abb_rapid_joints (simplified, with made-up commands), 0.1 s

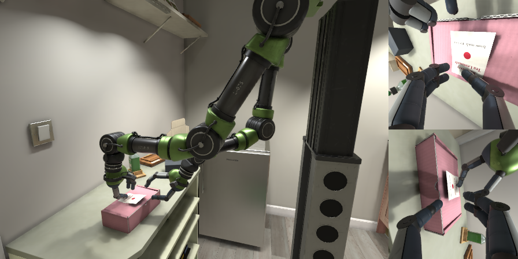R joints -45 1 85 -8 -59 36, 514 114 100, 87 27 -40, 42 -3 90, 40, tips 0 -29 146, 12 28 146, -12 28 147. L joints -2 23 67 -5 -85 -93, 614 134 96, 1 -58 -82, 11 81 -57, 22, tips 0 25 148, 12 -15 146, -12 -15 147. Torso joints 800. Base. Camera 106 833 540, 29 -93 -23, -95 -30 0
T_ROB_R: MoveAbsJ [-45.5,0.6,84.9,-8.2,-59.2,36.3], v10, fine, tool0;
T_ROB_R: g_MoveTo 39.9;
T_ROB_R: Set_thumb [0.0,-29.0,145.5];
T_ROB_R: Set_index [11.5,28.0,146.5];
T_ROB_R: Set_middle [-11.5,28.0,146.7];
T_ROB_L: MoveAbsJ [-1.8,22.7,66.7,-4.8,-84.8,-92.8], v10, fine, tool0;
T_ROB_L: g_MoveTo 22.4;
T_ROB_L: Set_thumb [0.0,24.6,147.7];
T_ROB_L: Set_index [11.5,-15.1,146.4];
T_ROB_L: Set_middle [-11.5,-14.9,146.8];
Set_torso [800.4];
Set_base [0.0,0.0,0.0];

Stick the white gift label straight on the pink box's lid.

T_ROB_R: MoveAbsJ [-39.4,-6.0,92.0,-5.1,-58.8,29.3], v300, fine, tool0;
T_ROB_R: g_MoveTo 49.7;
T_ROB_R: Set_thumb [0.0,-34.1,145.5];
T_ROB_R: Set_index [11.5,33.2,146.4];
T_ROB_R: Set_middle [-11.5,33.2,146.6];
T_ROB_L: MoveAbsJ [-1.7,18.9,71.1,-4.8,-85.7,-93.0], v200, fine, tool0;
T_ROB_L: g_MoveTo 41.5;
T_ROB_L: Set_thumb [0.0,42.7,149.0];
T_ROB_L: Set_index [11.5,-14.8,147.2];
T_ROB_L: Set_middle [-11.5,-15.2,146.9];
Set_base [0.3,0.1,0.0];
